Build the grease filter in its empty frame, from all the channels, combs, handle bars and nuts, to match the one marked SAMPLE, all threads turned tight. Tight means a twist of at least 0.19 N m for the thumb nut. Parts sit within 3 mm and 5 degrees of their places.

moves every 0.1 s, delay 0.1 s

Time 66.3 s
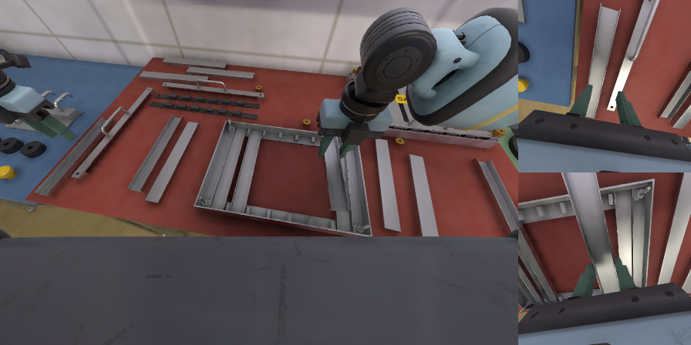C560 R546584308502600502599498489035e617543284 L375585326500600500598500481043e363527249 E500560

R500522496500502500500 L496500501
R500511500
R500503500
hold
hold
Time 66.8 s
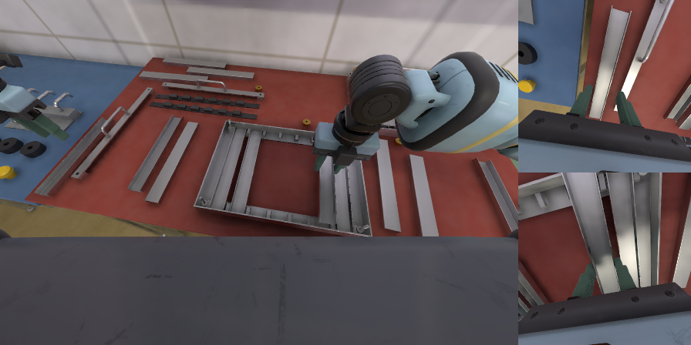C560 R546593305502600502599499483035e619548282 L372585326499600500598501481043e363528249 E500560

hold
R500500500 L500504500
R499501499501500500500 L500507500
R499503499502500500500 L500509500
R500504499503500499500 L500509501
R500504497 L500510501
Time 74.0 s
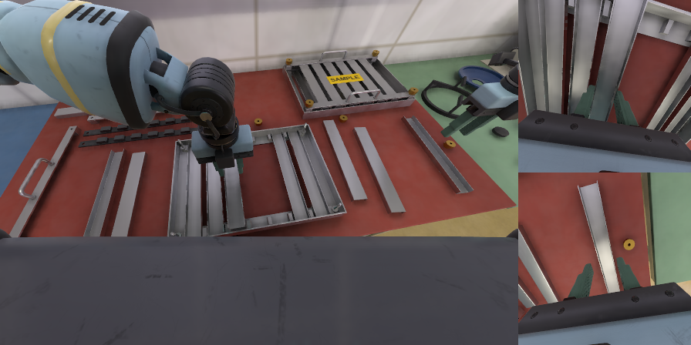C560 R632586327501600500599499512043e642541251 L486594304500600501599500516035e413516294 E500560

hold
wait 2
R500503499 L499500500501500500500
R500507499 L499501501503499500500
R500509499 L499503501503499500500
R500510499 L500504500503500501500
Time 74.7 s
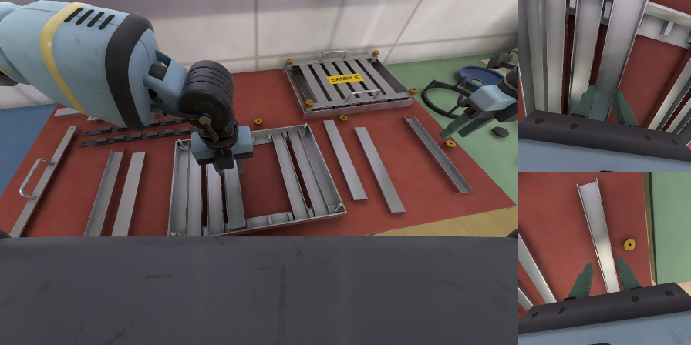C560 R632587327501600500599499512043e643542251 L486594304500600503599500517035e413516294 E500560

R500510499 L501504497
R500511500 L501502495
R500513500 L500502496
R500515499 L500503498499500499500
R500515499 L500505499497500499500
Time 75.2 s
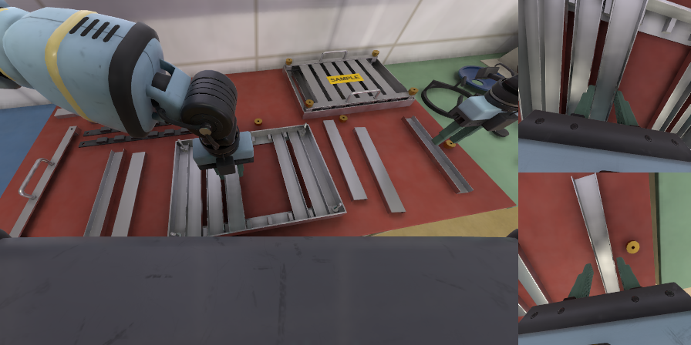C560 R632594327501600500599499512043e643543250 L486596303499600505599500517035e414516295 E500560

R500515499 L500506499
R500513500 L500508500498500500500
R500510499 L500509500
R500508499 L500508500499500500500
R500506500 L500506500
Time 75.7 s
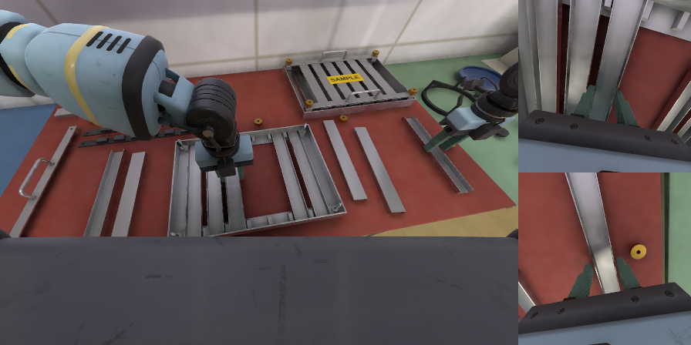C560 R632601326501600500599499512043e643545250 L486600303500600502599500517035e413519295 E500560

R500506500500501500500 L500505500
R500506500 L500504500
hold
hold
R500500500500500500484 L500501501501500500510
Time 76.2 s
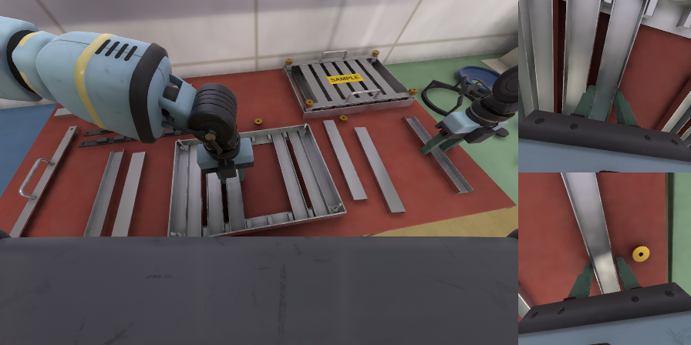C560 R632603327501600500599499511043e643546250 L486602303500600501599500517035e414521296 E500560

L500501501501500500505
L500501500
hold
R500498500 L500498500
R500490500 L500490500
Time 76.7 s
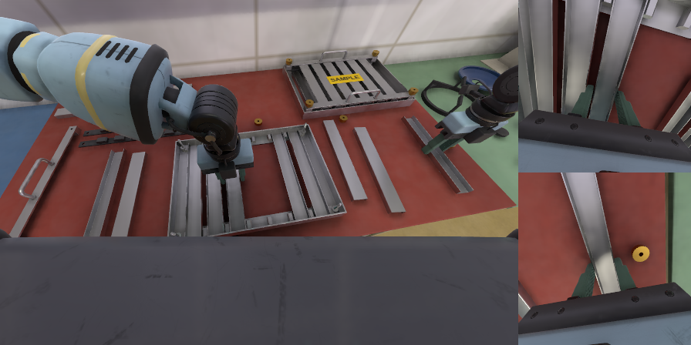C560 R632603327501600500599499511035e643546250 L486603303500600502599500517040e414521296 E500560

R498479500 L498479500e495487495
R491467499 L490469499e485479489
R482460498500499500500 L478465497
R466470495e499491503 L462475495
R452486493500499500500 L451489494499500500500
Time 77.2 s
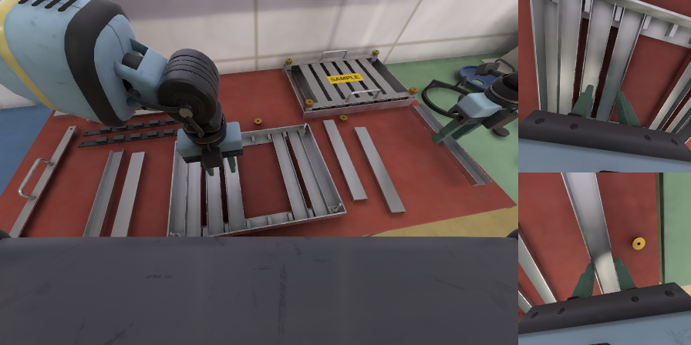C560 R627589326501600501599499511035e643543250 L479589302500600502599500517040e408513291 E500560

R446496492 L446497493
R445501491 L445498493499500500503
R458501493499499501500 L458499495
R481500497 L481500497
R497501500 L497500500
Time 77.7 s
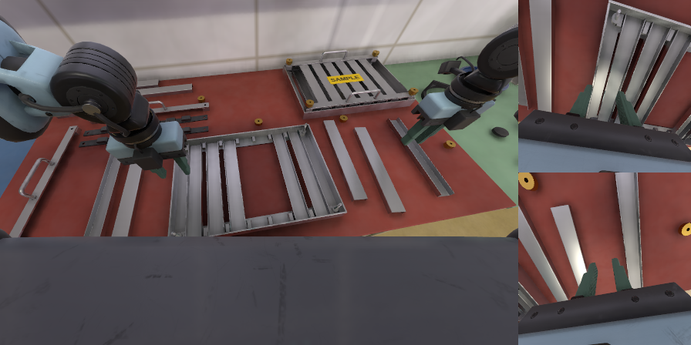C560 R602587322502600501599498513027e641543255 L454587299501600501599499517043e383516275 E500560

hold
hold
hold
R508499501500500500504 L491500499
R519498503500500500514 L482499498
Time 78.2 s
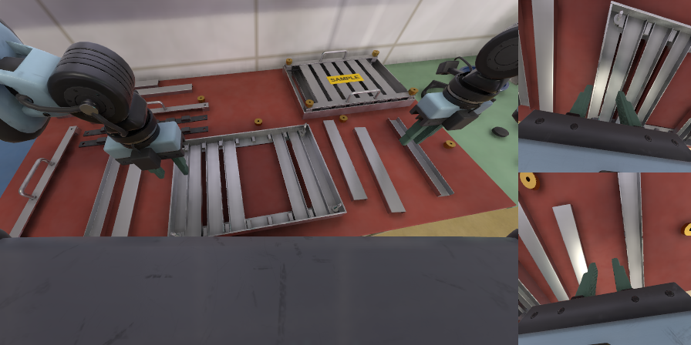C560 R602587322501600501599499513030e640543256 L454587299500600501599500517043e382516275 E500560

R529496505500501500500 L470499496
R534495506500501500504 L460499495
R531496505 L454498494500501500500
R522498504 L452498494e473514457
R511499502 L452499494e476515456
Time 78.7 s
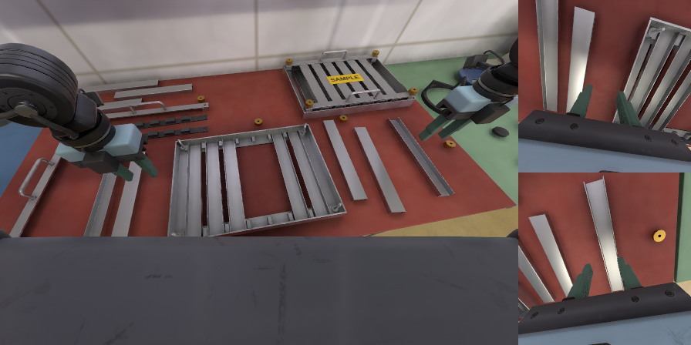C560 R617585325501600500599499512045e642543252 L434586297500600501599500516043e369522260 E500560

L452498494
L454498495
L458499495
L468499497500501501500
L479499498
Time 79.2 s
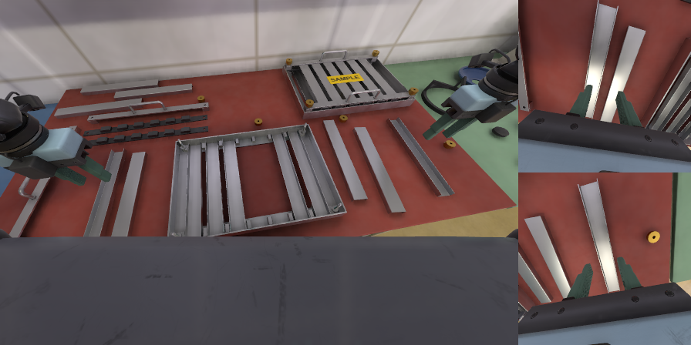C560 R619585325501600500599499512045e642542252 L410586294500600501599500516043e359532237 E500560

L490499499500500501500
L496500500
hold
hold
hold
R500510500 L500510500
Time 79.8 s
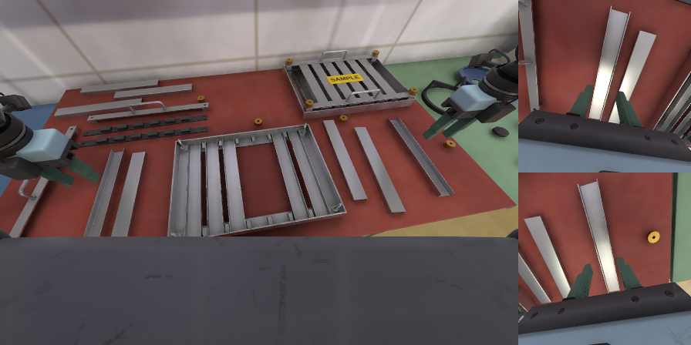C560 R619585325501600500599499512045e642542252 L405585294499600501599501515043e358534233 E500560

R500522500 L499522500499500501500
R500533499500501499500 L498533499
R500537499 L498537500500499501500
R500531500 L499531500
R500520500 L500520500
